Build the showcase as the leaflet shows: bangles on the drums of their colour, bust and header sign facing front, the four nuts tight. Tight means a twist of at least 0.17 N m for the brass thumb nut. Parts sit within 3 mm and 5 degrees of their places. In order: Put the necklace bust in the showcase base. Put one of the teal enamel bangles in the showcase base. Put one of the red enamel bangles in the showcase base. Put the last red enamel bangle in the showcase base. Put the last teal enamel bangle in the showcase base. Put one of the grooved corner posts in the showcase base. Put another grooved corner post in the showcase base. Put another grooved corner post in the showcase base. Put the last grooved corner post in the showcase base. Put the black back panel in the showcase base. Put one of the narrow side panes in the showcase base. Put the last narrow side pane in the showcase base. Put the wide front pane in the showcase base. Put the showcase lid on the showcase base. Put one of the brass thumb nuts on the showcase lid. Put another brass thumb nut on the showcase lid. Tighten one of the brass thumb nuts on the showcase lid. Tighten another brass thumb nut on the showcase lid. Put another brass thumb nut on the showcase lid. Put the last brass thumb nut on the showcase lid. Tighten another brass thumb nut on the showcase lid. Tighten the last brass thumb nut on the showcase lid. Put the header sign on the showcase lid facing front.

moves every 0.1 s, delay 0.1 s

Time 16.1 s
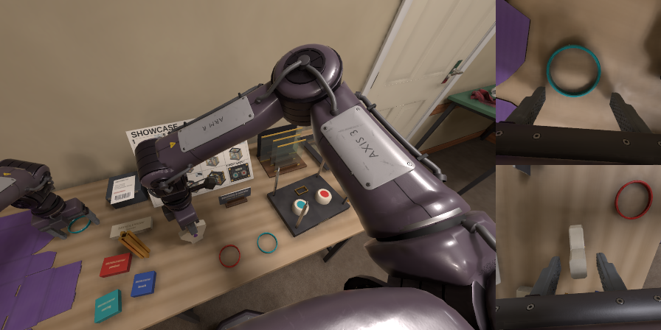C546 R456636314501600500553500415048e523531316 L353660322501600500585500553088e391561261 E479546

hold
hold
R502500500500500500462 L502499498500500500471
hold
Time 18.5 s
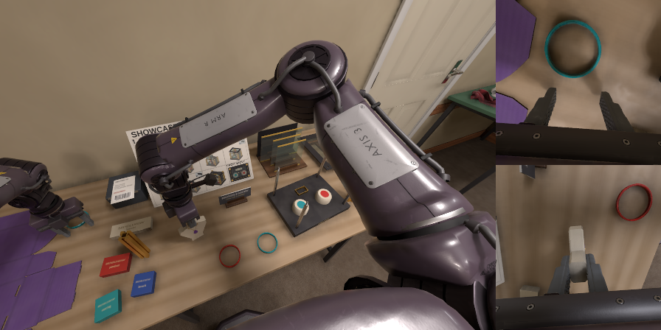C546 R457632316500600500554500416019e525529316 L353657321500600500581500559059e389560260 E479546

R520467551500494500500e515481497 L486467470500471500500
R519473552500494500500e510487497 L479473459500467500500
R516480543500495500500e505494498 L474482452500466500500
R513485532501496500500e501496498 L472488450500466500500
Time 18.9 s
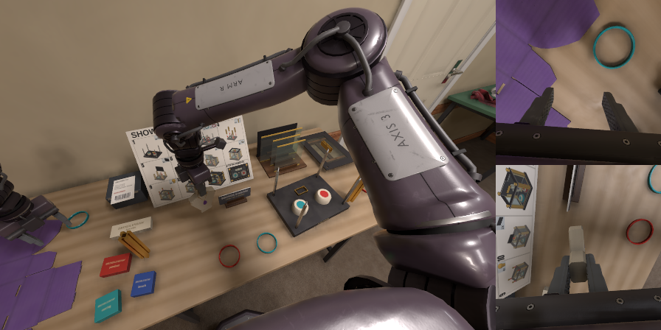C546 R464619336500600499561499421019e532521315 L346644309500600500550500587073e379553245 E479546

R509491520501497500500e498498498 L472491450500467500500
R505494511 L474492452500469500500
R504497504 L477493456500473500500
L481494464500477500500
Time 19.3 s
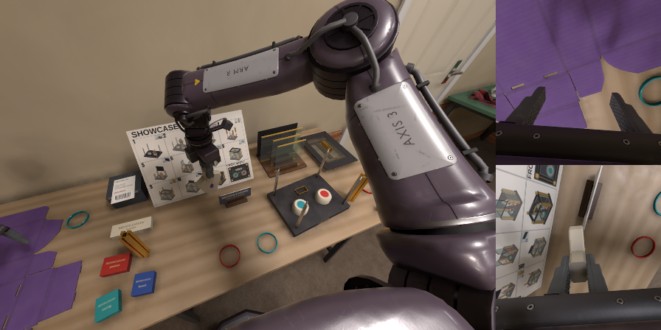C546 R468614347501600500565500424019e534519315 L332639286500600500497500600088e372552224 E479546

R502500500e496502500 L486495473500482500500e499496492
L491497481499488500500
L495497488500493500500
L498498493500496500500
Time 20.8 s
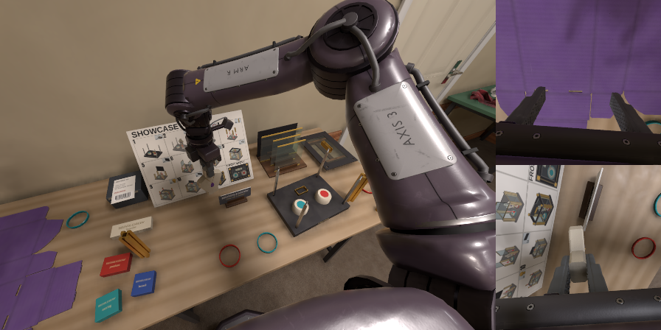C546 R469614348501600500565500424019e534519315 L325638275500600500471500596088e371551220 E479546

B500500499
B504497489
B510491472
B517484455
B521480445
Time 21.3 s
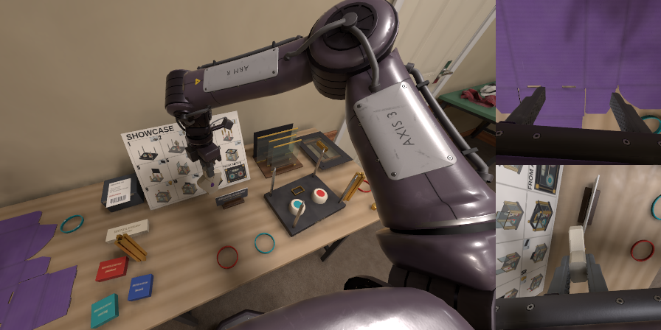C546 R469613348501600501565500424019e535519317 L325638276500600501470499596088e373551222 E479546

B522479441
B520481446
B516486458
B509492476
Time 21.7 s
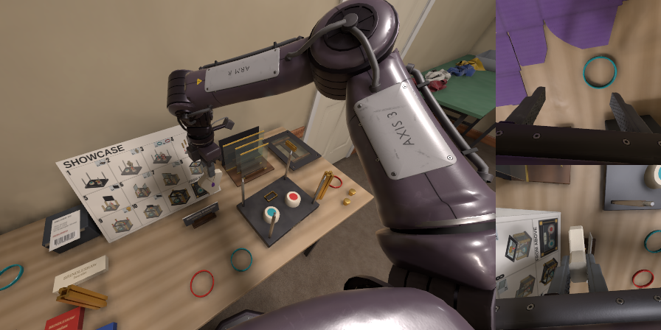C547 R469615347500600499565499424019e534519313 L325638275500600500471500596088e371551218 E479546

hold
hold
hold
hold
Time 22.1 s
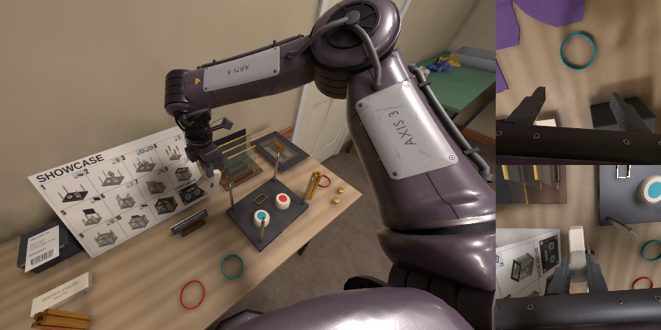C546 R468613347500600500565500424019e534519314 L324638274500600500470500596088e371551219 E479546

hold
hold
hold
hold
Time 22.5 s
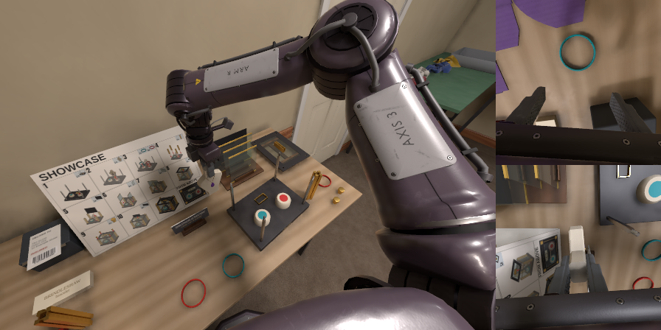C546 R469614348501600500565500424019e534519314 L325638275500600500471500596088e371551219 E479546

hold
hold
R511501507 L493506495
R522503515 L483514491
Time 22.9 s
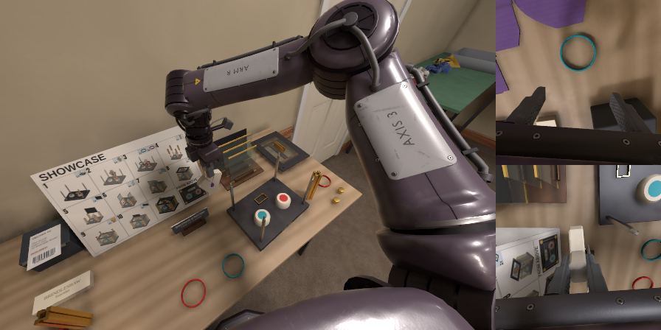C546 R469614348501600500565500424019e534519315 L325638275500600500470500596088e371551220 E479546

R533506523e519510509 L480519489500501500500
R543508526e526512511 L482519490
R550509521e534514511 L488514493
R552509512 L496508496
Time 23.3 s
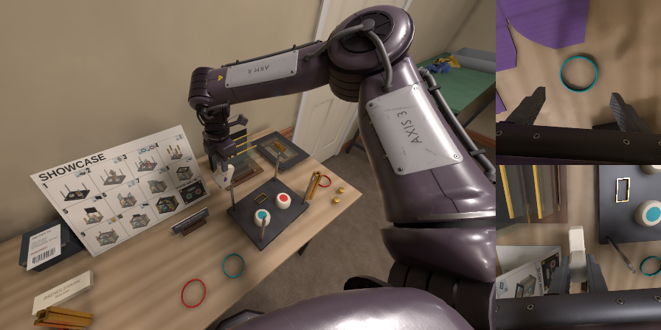C546 R482616357500600500565500424019e543522318 L316646271501600500471500596088e373555227 E479546

R544507501500501500500 L501503497500500501500
R531503493 L502500498
R519502492
R513502493
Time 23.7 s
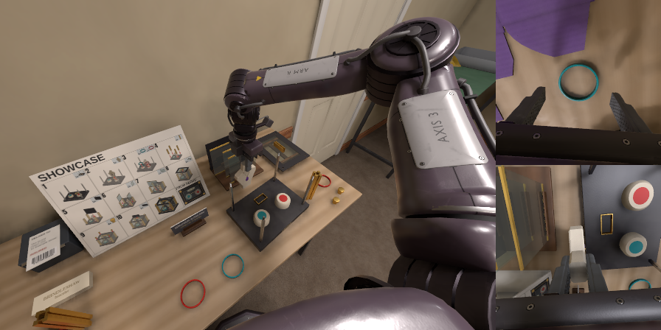C546 R499620358500600500564500423019e559524319 L314648270500600500472500596088e372557228 E479546

R516503489
R523504484
R525505482
R523506484e522510498
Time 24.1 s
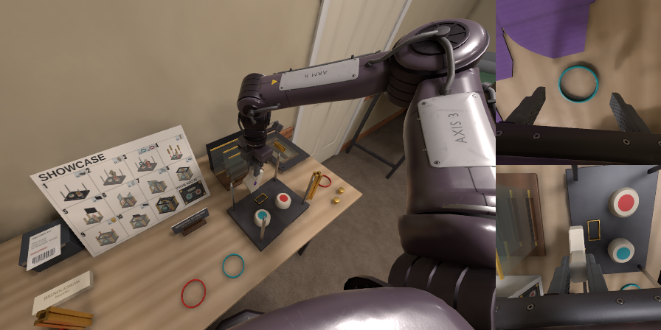C546 R507621354500600500564500423019e568524317 L314649270500600500472500596088e373557229 E479546

R516506489e514511500
R508506495
R502505498
R501504499
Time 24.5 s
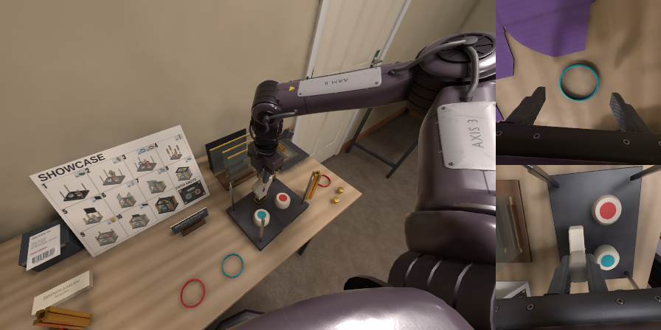C546 R513624349500600500564500423019e575527317 L314648270500600500471500596088e372557229 E479546

hold
hold
hold
hold
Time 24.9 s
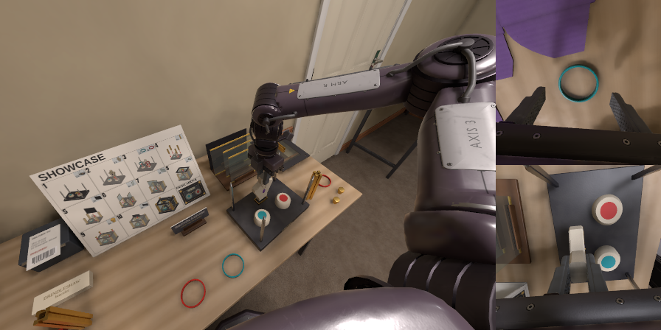C546 R513625349500600500564500423019e575528317 L314649270500600500472500596088e373557229 E479546

R501504499 L502509500
R502508499 L502520500
R502509500 L503524499
R501508500 L503521499
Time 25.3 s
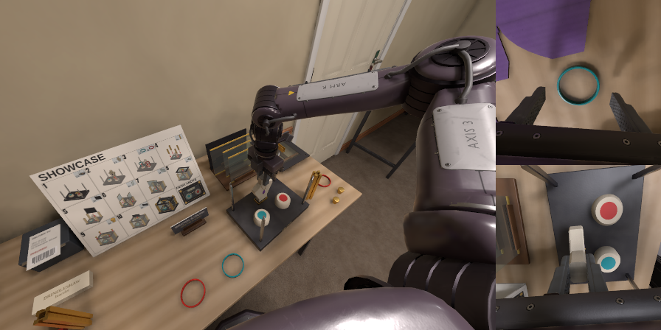C546 R513627349500600500564500423019e575529317 L314653270500600500472500596088e373559231 E479546

R501507499 L502514499
R502505498 L502508499
R502503499
hold
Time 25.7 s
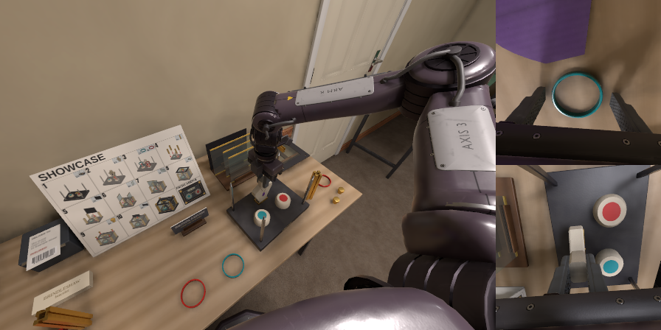C546 R513630349500600500564500423019e575530318 L314660271500600500472500596088e375564233 E479546

L502498498
L502499498500500500471
hold
hold
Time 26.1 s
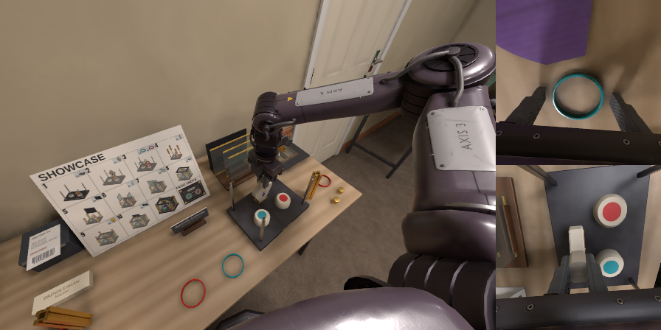C546 R513631349500600500564500423019e575531318 L314661270500600500471500596088e375564234 E479546

hold
hold
L503498499
hold
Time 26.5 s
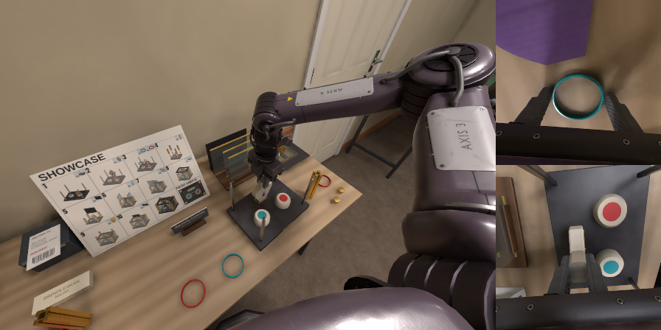C546 R513631349500600500564500423019e575531318 L314661270500600500472500596069e375564234 E479546

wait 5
L503498499
hold
hold
L503498498
hold
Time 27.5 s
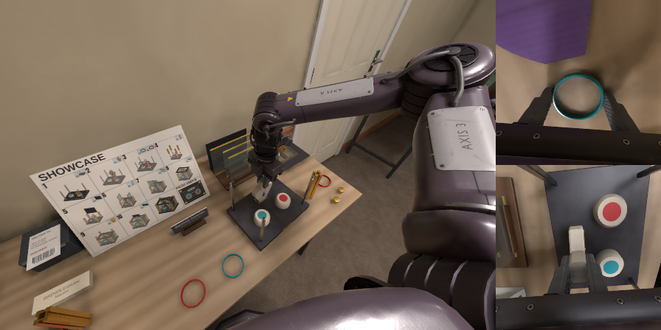C546 R513631349500600500564500423019e575531318 L314661271500600500472500596068e375564234 E479546

R502500499500500500515
hold
hold
hold
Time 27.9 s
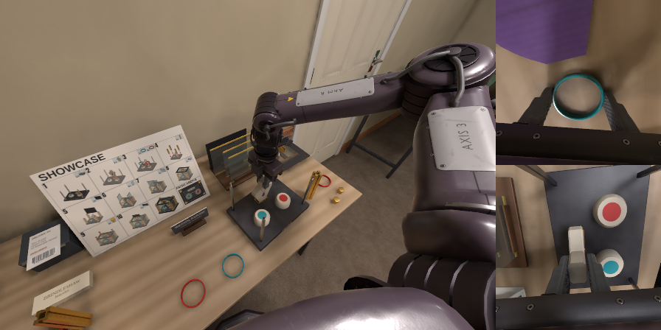C546 R514631349500600500564500423030e575531318 L314661270500600500472500596068e374564233 E479546

R502498500 L503497499
R505490505500502500500 L503487499500502500500
R509483511500504500540 L505475500500504500500
R515481519500505500540 L515463503500508500500
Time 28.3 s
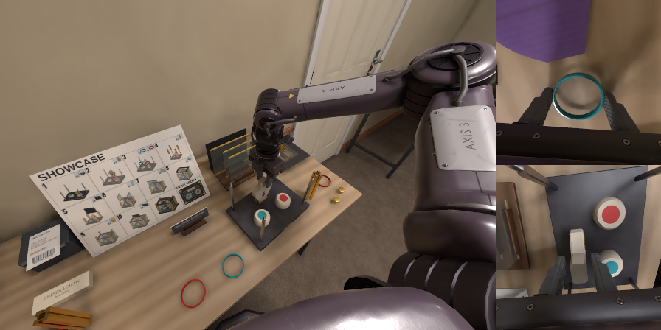C546 R515628351500600500563500422041e575530317 L314657270500600500474500596068e374563232 E479546

R520483525500506500540 L525457507500512500500
R518487523500506500500 L531463510501513500500
R514493517500505500500 L532474511500511500500
R510495513501504500500 L525485509500508499500
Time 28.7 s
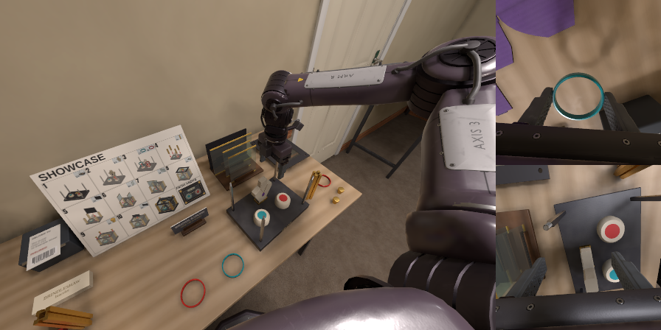C546 R521622361500600500556500417088e577529316 L324642274500600501490499599068e371553220 E479546

R511495512501504500500e497497500 L518491506500506499500
R520493517500506500500e500497499 L515494505500505500500
R532490523500509500500e504499498 L518494506500505500500
R546491523500513500500e511502496 L528492509500507500500
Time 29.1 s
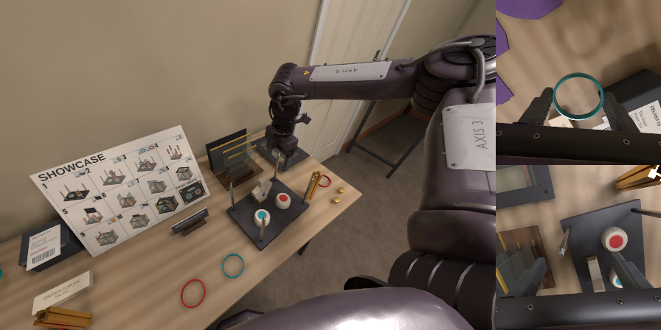C546 R529619368500600500549500413088e578528316 L332638277500600500500500600068e371551216 E479546

R555493519500514500500e516503494 L539490514500511500500
R553495513500513500500e516503493 L549489518500515500500e501490504
R544497507500511500500 L555490520500517500500e501489507
R531499503501508500500 L557493520500517499500e501493512
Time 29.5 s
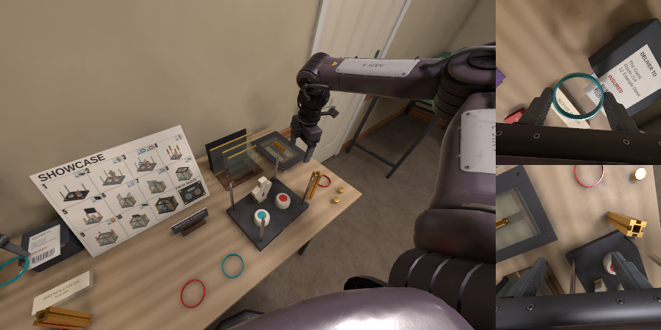C546 R550617375500600500530500405088e585528312 L350634284500600500518500598068e370549215 E479546

R521499501501505500500 L557496521500517499500e503489519
R518500500500504499500 L557498521500518499500e504487524
R520501500500505499500 L556497521500518500500e505491527
R530504501500507500500 L557499521500518500500e506493530
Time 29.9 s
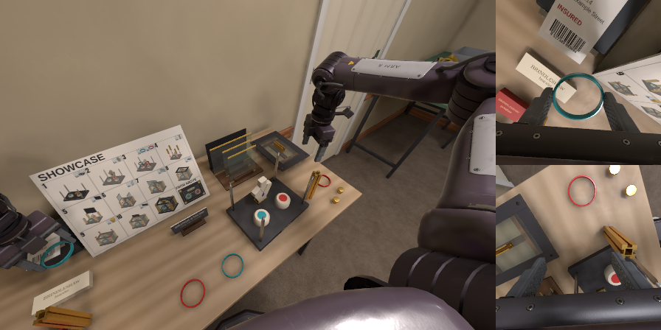C546 R560617376500600500522500402088e589530310 L375633293500600500544500590068e371545221 E479546

R542512500500510500500 L557500521500518499500e509494535
R545525501500510500500e514521497 L555501520500517499500
R541538500500509500500e511528501 L549503518500516500500
R529547500500507500500e507532503 L537506514501513500500
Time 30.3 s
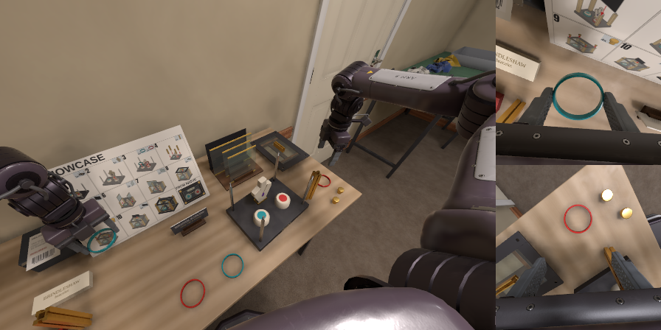C546 R577625377500600500508500400088e595535307 L399633302500600500566500575068e375542235 E479546

R516549500501504500500e501531506 L524507509501510499500
R507541498e496524507 L512507503500506499500
R501528498e495517506 L504506500500503500500
R499517498e495511505
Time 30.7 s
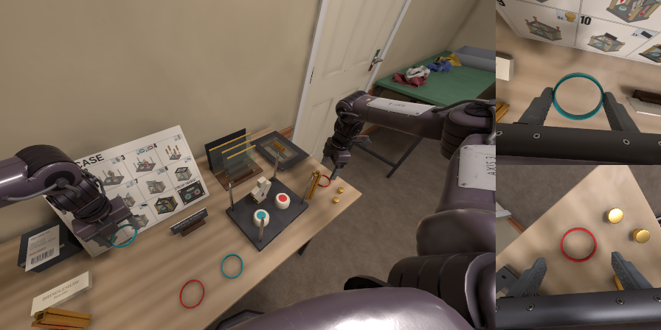C546 R583645377500600500503500400088e597547308 L408636306500600500575500566068e378542243 E479546

R500510498500501500500e494506505
hold
hold
hold
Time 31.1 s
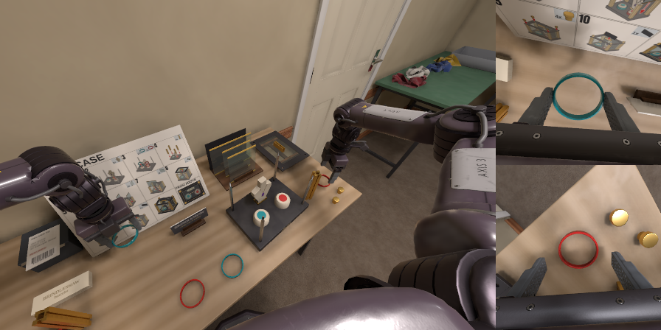C546 R584649377500600500502500400088e597550309 L409637306500600500576500565068e378542243 E479546

R499499498
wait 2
R499499498 L498500498
R497498497 L497501498
L497501499
hold
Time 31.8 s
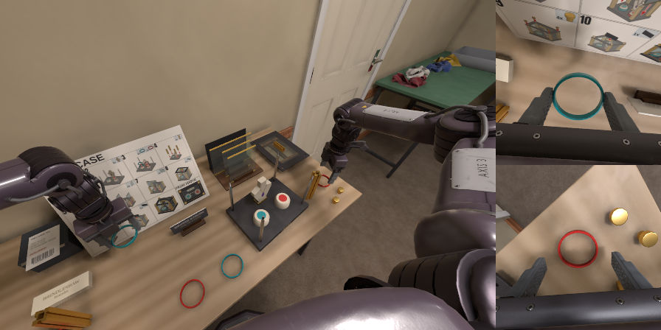C546 R583649377500600500502500400088e597550309 L408637306500600500576500565068e378542243 E479546

R500499499
hold
hold
R499507499
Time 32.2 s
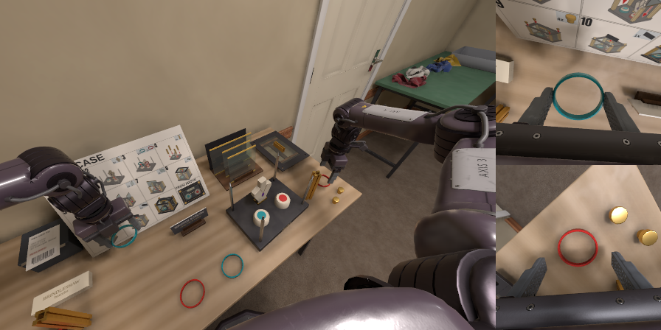C546 R583649377500600500502500400088e597550309 L408637306500600500576500565068e378542243 E479546

R499518499
R499523500e491516507
R500522499
R500517498
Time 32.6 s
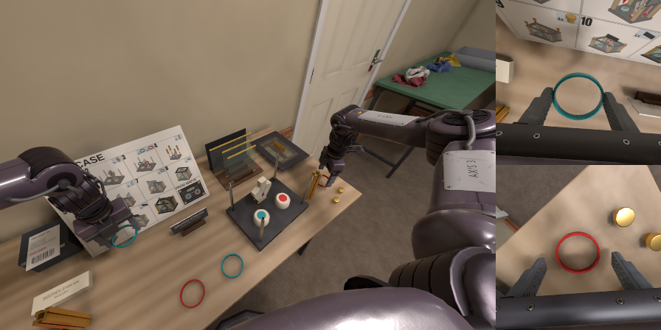C546 R583655377500600500502500400088e595553311 L408637306500600500576500565068e378542243 E479546

R500509499
R499503499
hold
hold
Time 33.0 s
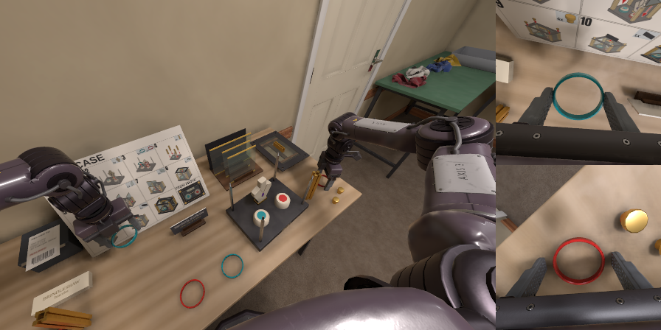C546 R583661377500600500502500400088e594556311 L408637306500600500576500565068e378542243 E479546

R500499498500500500471
hold
hold
R499499499
hold
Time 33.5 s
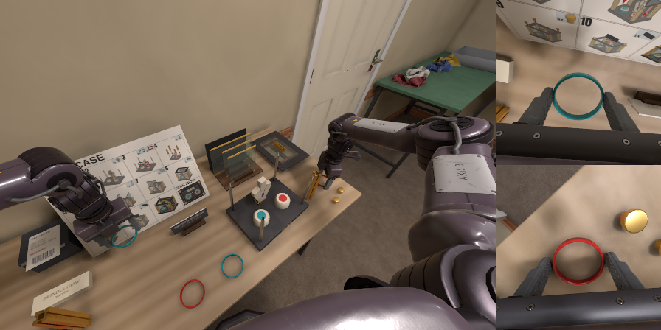C546 R583661377500600500502500400070e594556311 L408637306500600500576500565068e378542243 E479546

hold
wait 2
R500492498501493500500
R500485498501485500500
R500475498500476500500
